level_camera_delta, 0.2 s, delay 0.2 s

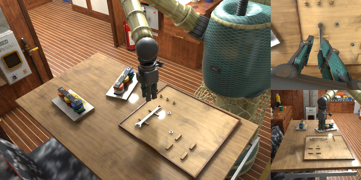R 0 684 774, -1 100 1, 45 1 -89, 22. Camera 1653, -6 64 76, 100 9 0

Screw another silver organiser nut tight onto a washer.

R560539400500463499500
